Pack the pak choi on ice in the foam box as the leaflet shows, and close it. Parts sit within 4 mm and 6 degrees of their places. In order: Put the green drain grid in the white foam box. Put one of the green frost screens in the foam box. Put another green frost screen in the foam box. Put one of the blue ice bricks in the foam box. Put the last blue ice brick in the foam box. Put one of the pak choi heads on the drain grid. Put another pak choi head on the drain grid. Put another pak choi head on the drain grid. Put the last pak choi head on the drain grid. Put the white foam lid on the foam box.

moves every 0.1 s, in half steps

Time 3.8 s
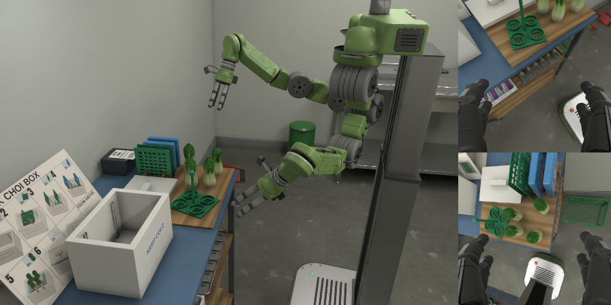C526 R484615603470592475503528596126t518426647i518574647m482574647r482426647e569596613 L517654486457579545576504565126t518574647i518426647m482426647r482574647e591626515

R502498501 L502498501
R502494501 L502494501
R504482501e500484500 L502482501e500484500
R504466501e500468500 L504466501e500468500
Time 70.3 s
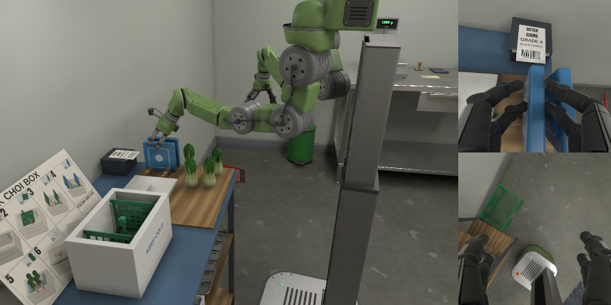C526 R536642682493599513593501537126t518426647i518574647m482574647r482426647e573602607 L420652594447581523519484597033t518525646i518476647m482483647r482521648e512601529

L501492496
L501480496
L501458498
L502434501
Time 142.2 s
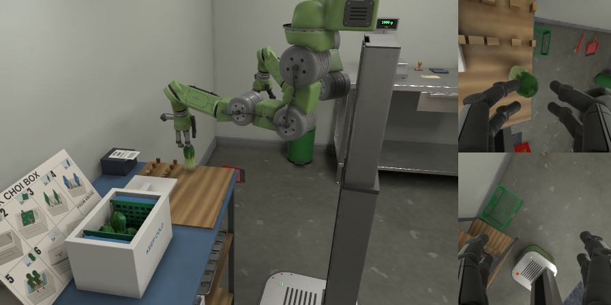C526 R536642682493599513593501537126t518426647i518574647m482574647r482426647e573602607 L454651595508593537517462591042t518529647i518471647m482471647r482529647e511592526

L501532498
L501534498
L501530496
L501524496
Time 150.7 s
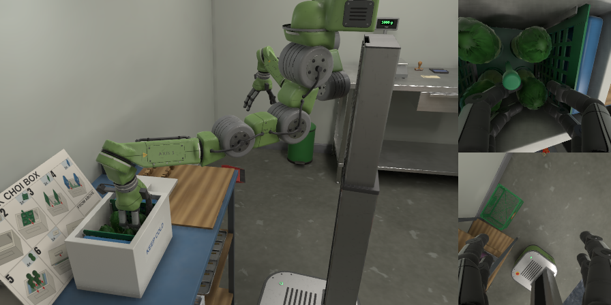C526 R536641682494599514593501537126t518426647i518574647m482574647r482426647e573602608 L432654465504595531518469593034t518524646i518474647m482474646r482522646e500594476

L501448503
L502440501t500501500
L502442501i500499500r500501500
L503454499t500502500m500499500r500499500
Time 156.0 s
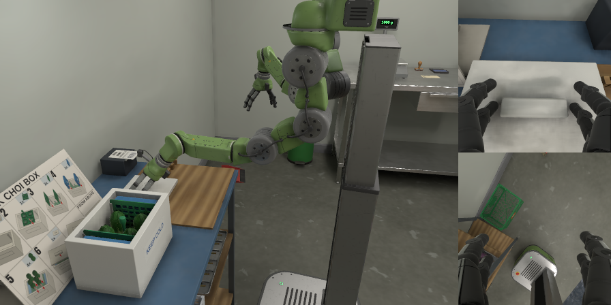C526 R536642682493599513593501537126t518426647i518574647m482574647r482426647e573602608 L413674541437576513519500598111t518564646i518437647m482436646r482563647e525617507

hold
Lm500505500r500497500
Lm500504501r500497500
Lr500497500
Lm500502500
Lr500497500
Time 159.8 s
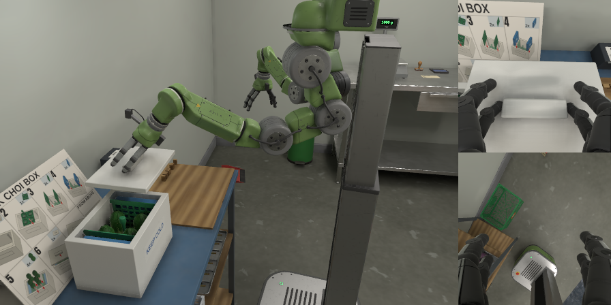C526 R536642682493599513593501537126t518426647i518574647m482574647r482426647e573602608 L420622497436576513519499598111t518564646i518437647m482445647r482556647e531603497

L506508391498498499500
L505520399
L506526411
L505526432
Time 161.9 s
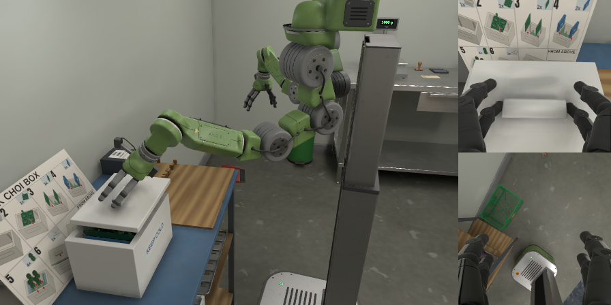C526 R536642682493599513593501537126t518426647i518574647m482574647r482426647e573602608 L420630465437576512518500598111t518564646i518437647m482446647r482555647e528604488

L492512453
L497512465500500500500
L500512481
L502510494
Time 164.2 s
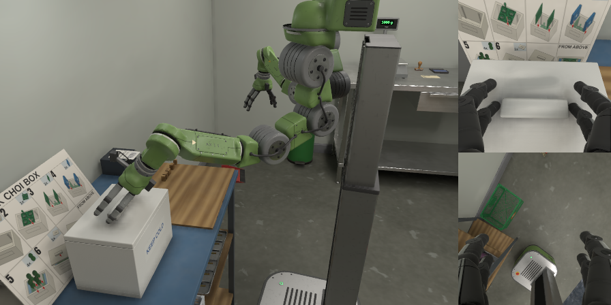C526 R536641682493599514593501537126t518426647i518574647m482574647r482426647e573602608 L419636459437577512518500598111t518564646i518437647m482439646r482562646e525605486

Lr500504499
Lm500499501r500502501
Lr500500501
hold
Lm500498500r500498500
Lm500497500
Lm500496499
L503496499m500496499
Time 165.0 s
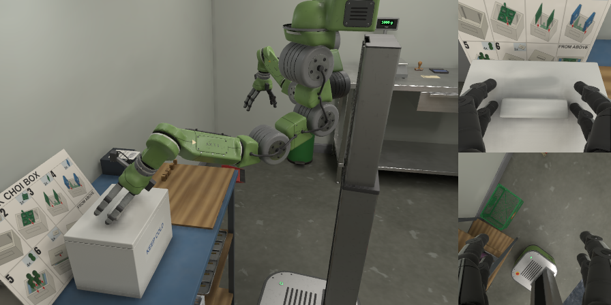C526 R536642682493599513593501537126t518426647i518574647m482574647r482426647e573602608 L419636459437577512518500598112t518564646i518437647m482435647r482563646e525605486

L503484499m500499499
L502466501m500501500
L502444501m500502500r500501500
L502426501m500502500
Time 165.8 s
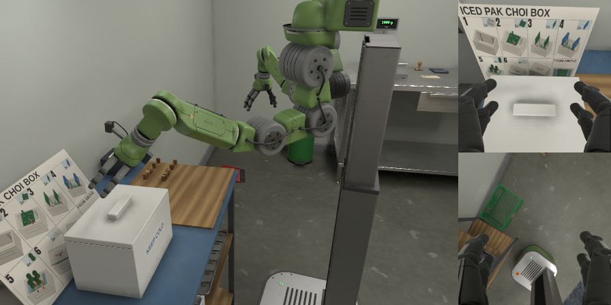C526 R536642682493599513593501537126t518426647i518574647m482574647r482426647e573602608 L419615459437576512518500598112t518564646i518437647m482436646r482564646e522597484

L502478501
hold
L503498499
hold
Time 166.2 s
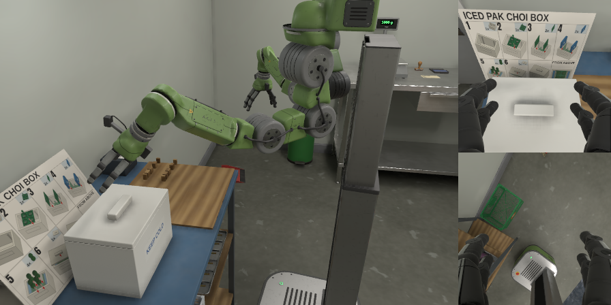C526 R536642682493599513593501537126t518426647i518574647m482574647r482426647e573602608 L419612459437577512518500598112t518564646i518437647m482436646r482564646e521596483

hold
hold
hold
hold
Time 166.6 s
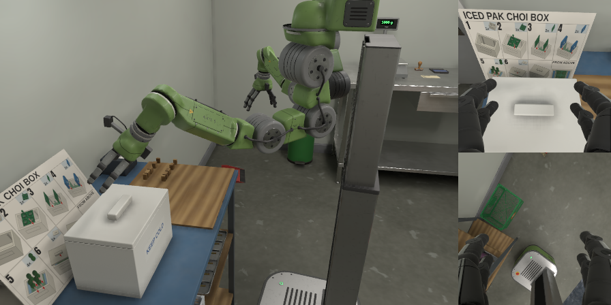C526 R536642682493599513593501537126t518426647i518574647m482574647r482426647e573602608 L419612459437577512518500598112t518564646i518437647m482436646r482564646e521596483

hold
hold
hold
hold
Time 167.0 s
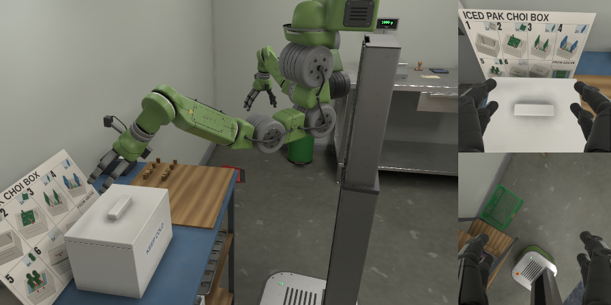C526 R536642682493599513593501537126t518426647i518574647m482574647r482426647e573602608 L419612459437577512518500598112t518564646i518437647m482436646r482564646e521596483

done
